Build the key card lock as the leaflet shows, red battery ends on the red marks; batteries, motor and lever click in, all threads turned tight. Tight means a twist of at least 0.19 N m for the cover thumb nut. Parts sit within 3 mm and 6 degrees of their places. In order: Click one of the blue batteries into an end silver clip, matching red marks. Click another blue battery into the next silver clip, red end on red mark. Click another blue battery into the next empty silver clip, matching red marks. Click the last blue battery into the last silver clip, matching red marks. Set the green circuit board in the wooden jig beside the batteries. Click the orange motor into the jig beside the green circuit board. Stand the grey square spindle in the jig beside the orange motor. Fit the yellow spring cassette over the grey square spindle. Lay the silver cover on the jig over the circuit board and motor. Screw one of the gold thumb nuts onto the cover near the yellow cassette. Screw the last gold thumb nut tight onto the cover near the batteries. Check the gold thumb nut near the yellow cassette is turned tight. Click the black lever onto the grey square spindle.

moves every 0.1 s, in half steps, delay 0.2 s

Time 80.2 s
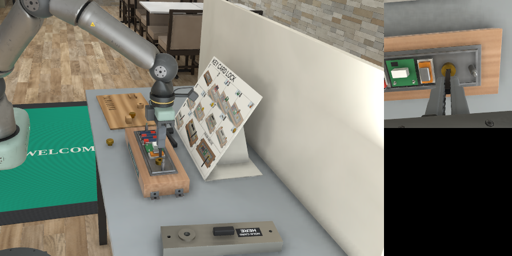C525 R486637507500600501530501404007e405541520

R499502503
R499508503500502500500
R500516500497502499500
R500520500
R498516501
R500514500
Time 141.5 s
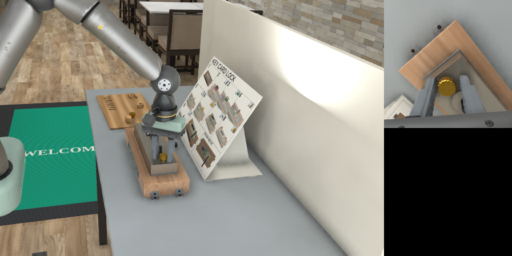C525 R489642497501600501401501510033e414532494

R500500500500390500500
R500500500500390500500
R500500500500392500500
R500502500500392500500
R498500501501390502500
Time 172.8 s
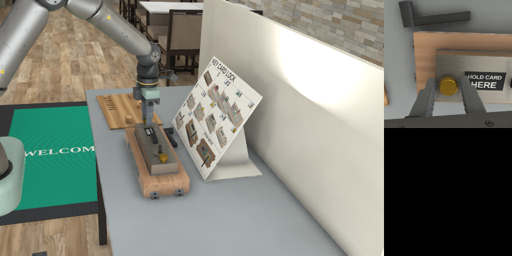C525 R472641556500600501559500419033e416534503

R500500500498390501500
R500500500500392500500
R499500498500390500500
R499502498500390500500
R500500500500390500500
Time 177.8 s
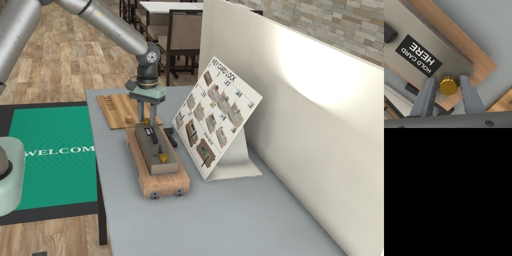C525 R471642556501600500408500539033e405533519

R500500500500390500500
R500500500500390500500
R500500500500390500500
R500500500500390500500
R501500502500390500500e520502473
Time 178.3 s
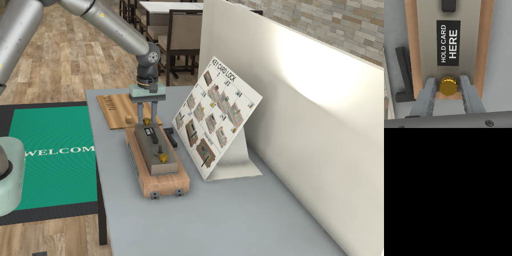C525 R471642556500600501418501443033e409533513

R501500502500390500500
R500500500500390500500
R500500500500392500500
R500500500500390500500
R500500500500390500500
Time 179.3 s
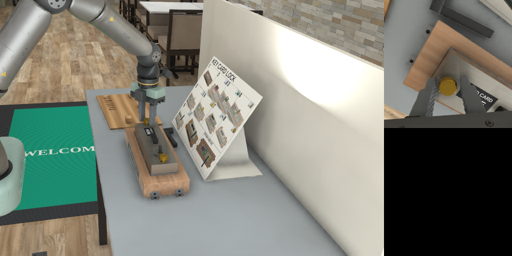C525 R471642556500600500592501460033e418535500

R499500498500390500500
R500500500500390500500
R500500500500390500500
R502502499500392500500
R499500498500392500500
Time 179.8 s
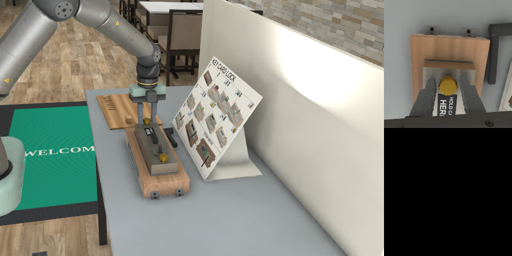C525 R471642556500600500579500561033e424538493

R500500500500394500500e524520468
R500500500500418500500
R502500499500450500480
R498500501500476500500
R500500500500492500500
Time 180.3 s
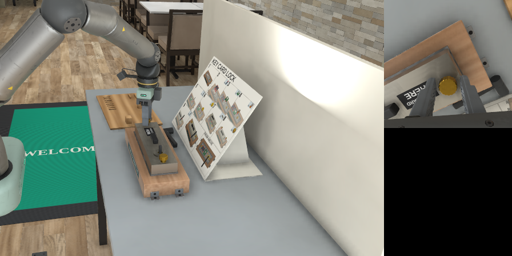C525 R471642556500600499506501600033e429542487

hold
R500500500500504500500
R500500500500540500500
R498500501500584500500
R498500501500606500500
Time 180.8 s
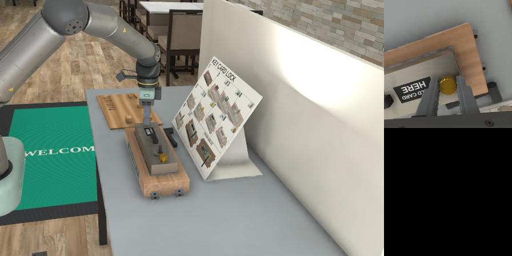C525 R471642556500600499500501600023e429542487

R498502501500612500500
R498502501500612500500
R501502502500614500500
R501502502500612500500
R501502502500612500500
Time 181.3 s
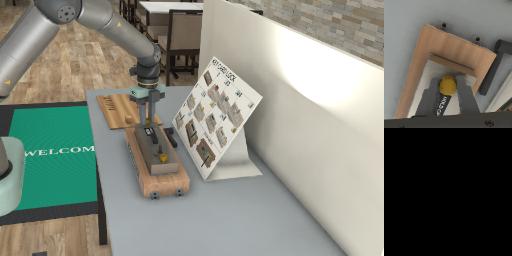C525 R471642556500600500580501561023e424538494

R501502502500612500500e483492523
R501502502500614500500
R501502502500612500500
R503502501500612500500
R503502501500612500500
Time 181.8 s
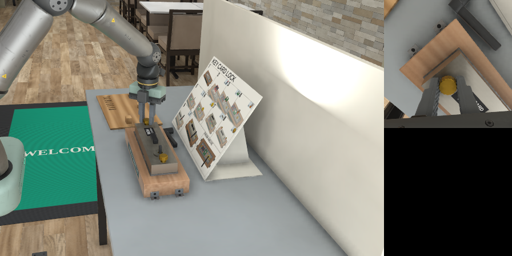C525 R471642556499600500585501448023e417535502

R503502501500614500500
R503502501500612500500
R503502501500612500500
R503502501500614500500
R502502499498612501500
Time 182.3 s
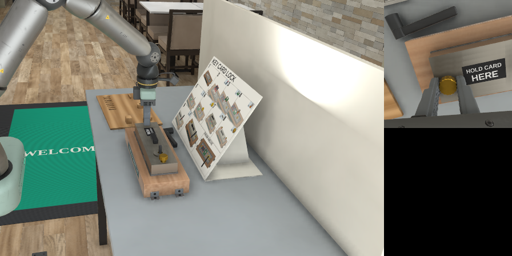C525 R471642556499600501505501400023e413533508

R504502499498612501500e490500519
R502502499498612501500
R502502499498612501500
R502502499498612501500
R501502497498614501500
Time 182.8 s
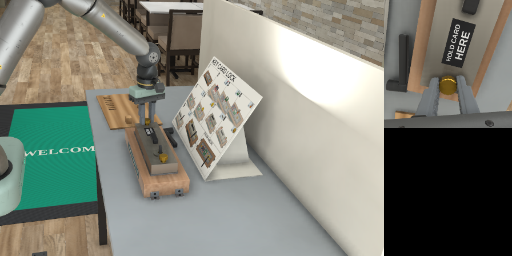C525 R471642556500600501409501459023e408533515

R501502497498610501500
R501502497498574501500
R501502497500528500500
hold
hold
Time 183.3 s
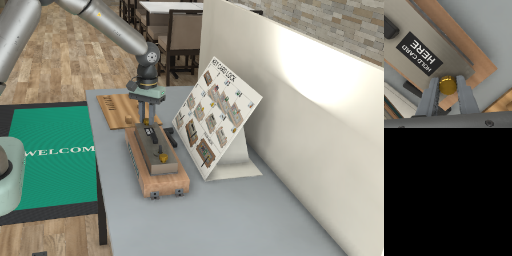C525 R471642556501600500410500543023e404533520

R501502497498500501510
hold
R500500500500498500500
hold
R500500500500482500500
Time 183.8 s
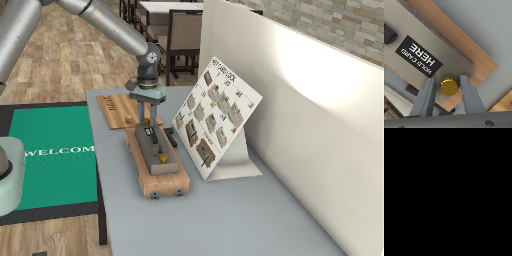C525 R472642556500600500411500545033e405533521

R500500500500438500500
R500500500500404500500
R500500500500392500500
R501500502500390500500
R500500500500390500500
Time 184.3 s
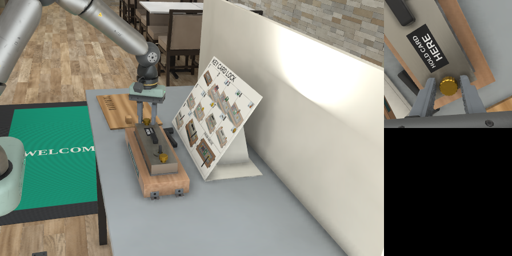C525 R471642556501600500400501493033e407533517

R500500500500390500500
R500500500501390502500e522502473
R500500500501390502500
R500502500500390500500
R499500503500390500500
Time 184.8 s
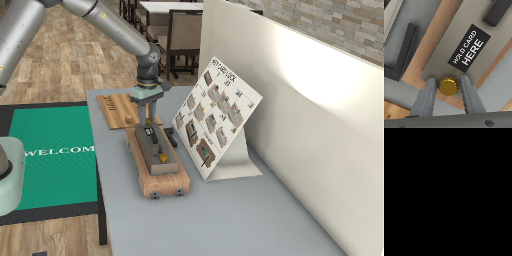C525 R471642556500600501448500414033e411533511

R501500502500390500500
R502500499500392500500
R500500500500390500500
R500500500500390500500
R500500500500392500500e519508472
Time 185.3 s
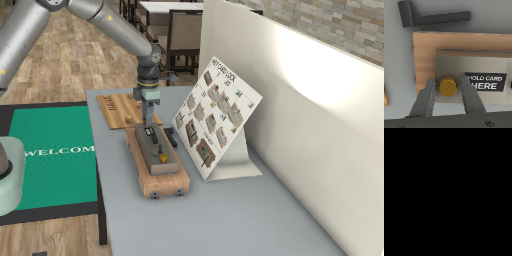C525 R472642556499600500559500419033e416534504

R498500501500390500500
R499500498500390500500
R500502500500392500500
R500502500500390500500
R500500500500390500500
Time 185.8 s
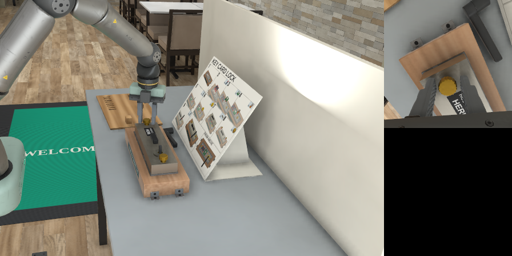C525 R471642556500600500599500512033e422537497

R497500499500390500500
R500500500500390500500e526518467
R500500500500392500500
R502500499500404500500
R500500500500434500500
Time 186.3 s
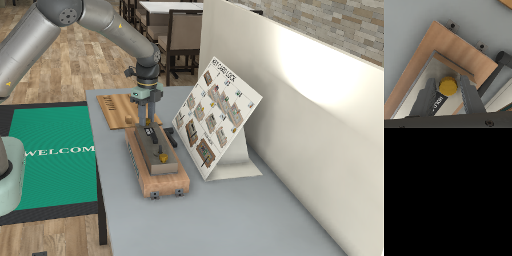C525 R471642556500600499548501588033e427540491

R500500500500464500480
R500500500500486500500
hold
hold
R500500500500518500500
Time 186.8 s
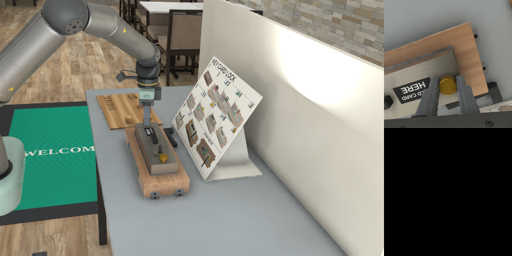C525 R471642556501600499495501600023e430543486

R498500501500562500500
R498500501500598500500
R498500501500610500500
R498500501500612500500
R499500503500612500500
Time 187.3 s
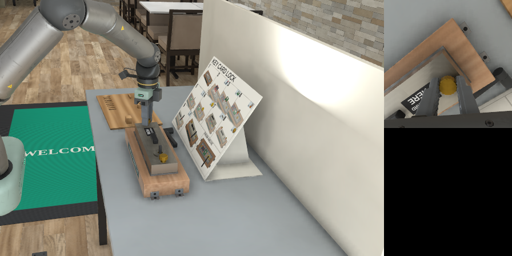C525 R471642556500600499547501588023e426539491

R499500503500614500500
R501500502500614500500
R501500502500612500500
R501500502500612500500e484492521
R501500502500612500500
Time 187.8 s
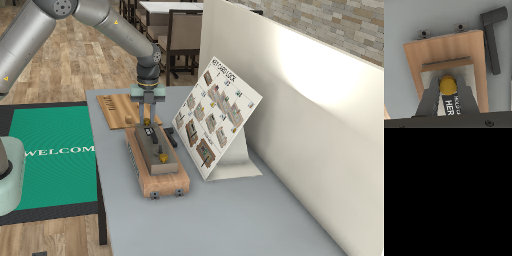C525 R471642556499600499599501510023e421536498

R501500502500612500500
R503500501500612500500
R503500501499614498500
R503500501499612498500
R503500501499612498500
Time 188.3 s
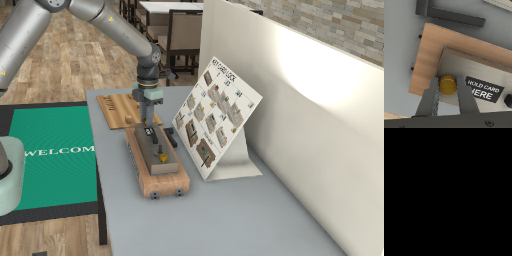C525 R471642556499600500546501411023e415534506

R504500501500612500500
R504500501500614500500
R504500499499614498500
R504500499497612499500
R504500499498612501500
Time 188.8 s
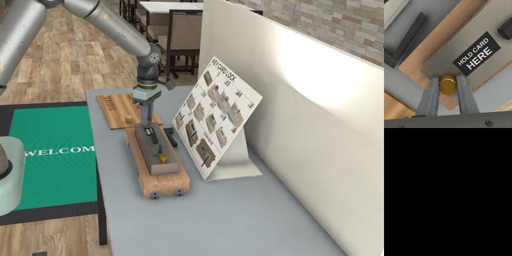C525 R471642556499600501452501412023e411533511

R502500499500612500500e490502519
R501500497498612501500
R501500497498612501500
R501500497498596501500
R501500497500552500500
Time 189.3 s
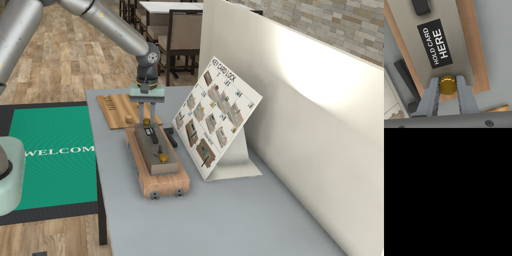C525 R471642556500600501401500512023e406533519

hold
hold
R501500497498498501510
hold
R500500500500496500500
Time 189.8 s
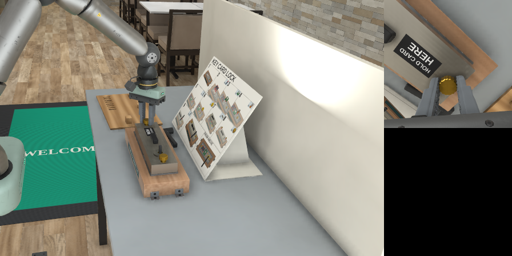C525 R471642556500600500410500544026e405533520

R498500501500462500500
R500500500500418500500
R500502500500394500500
R500500500500390500500
R500500500500390500500
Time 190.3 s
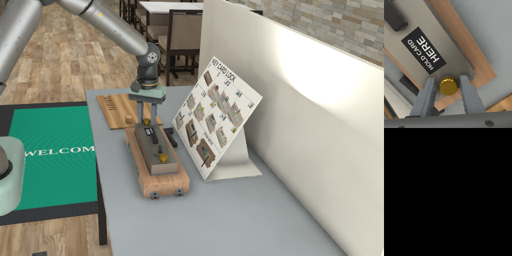C525 R472642556501600500400501504033e407533517

R501500502501390502500
R501500502501390502500
R500500500500390500500
R500500500500390500500
R500500500500390500500e519504472
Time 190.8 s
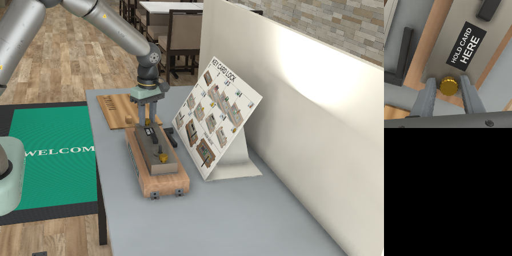C525 R472642556500600500448500414033e411533511

R500500500500392500500
R500500500500390500500
R501500502500390500500
R500500500500392500500
R500500500500390500500
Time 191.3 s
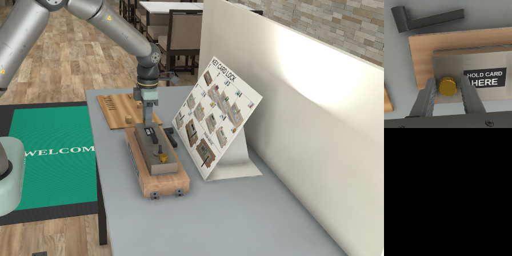C525 R472642556500600500540500408033e415534506

R498502501500390500500
R500500500500390500500
R499500498500390500500
R500500500500390500500e525514470
R500500500500390500500
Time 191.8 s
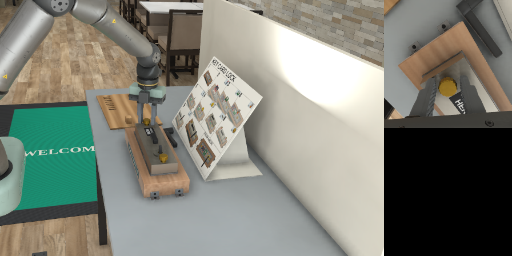C525 R471642556500600500600500491033e420536499

R499500498500392500500
R498500501500390500500
R500502500500390500500
R502502499500394500500
R500500500500418500500
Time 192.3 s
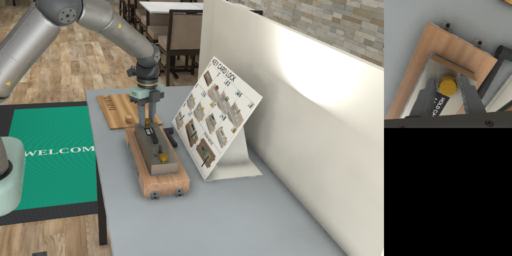C525 R471642556500600500557500582033e426540491

R500498500500450500467
R500500500500476500500
hold
hold
R500500500500504500500
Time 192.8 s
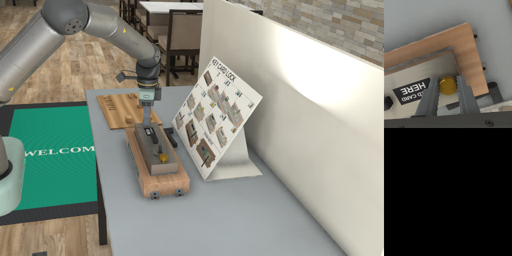C525 R471642556500600500494500600023e430543486

R500500500500540500500
R500500500500588500500
R500502500500610500500
R500502500500614500500e480484527
R501502502500614500500
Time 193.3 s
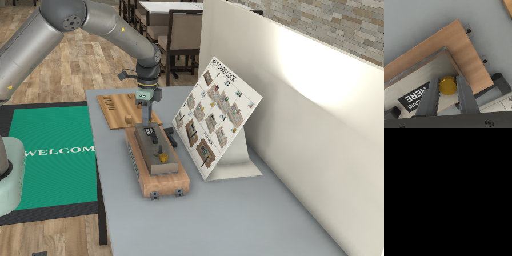C525 R471642556500600500538500592023e426540491

R501502502500614500500
R501502502500616500500
R501502502500614500500
R501502502498614501500
R501502502498616501500
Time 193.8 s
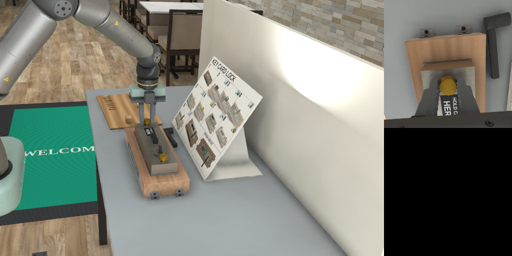C525 R471642556500600500600500507023e420536499

R503502501500614500500
R503502501500614500500
R503502501500614500500
R503502501499614498500e486496520
R503502501499616498500
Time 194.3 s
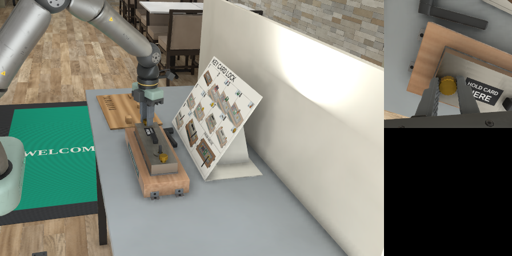C525 R471642556499600500551501414023e415534506

R503502501499616498500
R503502501499614498500
R502502499500612500500
R502502499500598500500
R502502499500576500500
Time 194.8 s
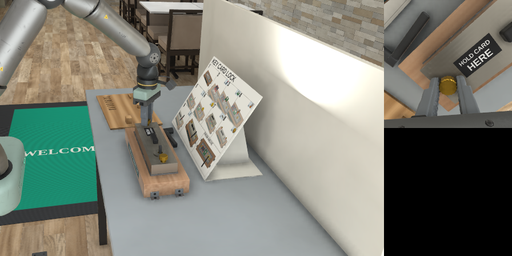C525 R471642556500600501446500416023e410533512

R502502499500566500500
R502502499498564501500
R502502499498562501500
R502502499500562500500
R502500499499564498500
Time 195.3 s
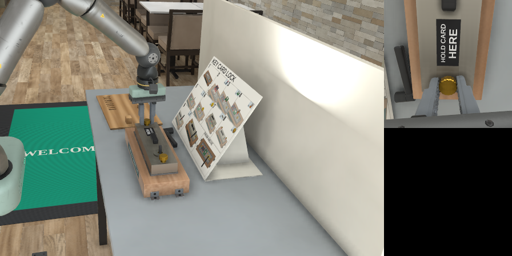C525 R471642556500600501404500472023e407533516

R502500499499566498500
R503500501500566500500
R503500501500564500500
R502500499499542498500
R502500499499518498500
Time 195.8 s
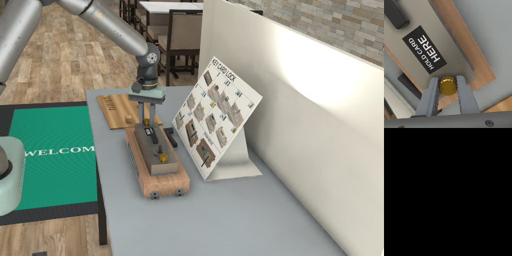C525 R471642556500600500405500532023e405533520

hold
hold
R502502499500500500511
hold
hold
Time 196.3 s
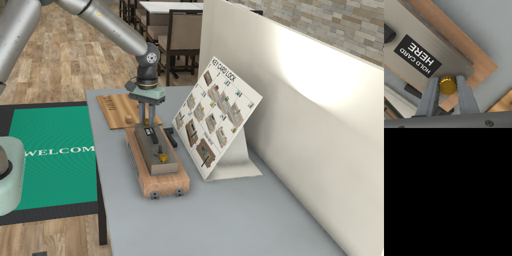C525 R471642556501600500410500544023e404533521

hold
hold
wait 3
R501476497500496500500
R503454490500488500506
R508452469500460500500
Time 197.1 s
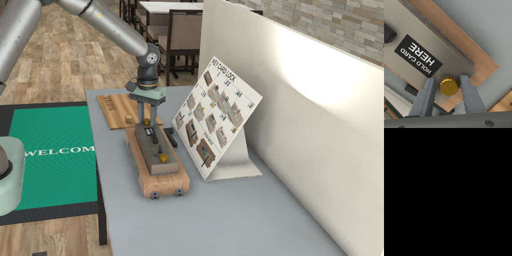C525 R472642556500600500410500543034e404533520

R514462450500430500500
R518478438500416500500
R519492436500410500500
R521500435498408501500
R518500434498410501500
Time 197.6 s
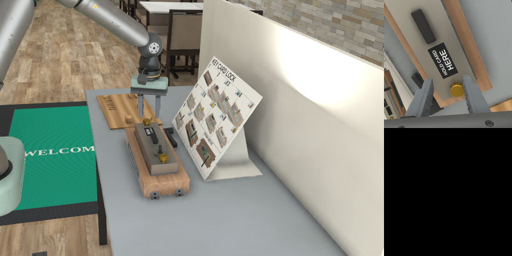C525 R474632546501600500400501498040e403529512

R519500436501410502500
R519500436501408502500
R519500436500410500500
R519500436500410500500
R521500435500408500500
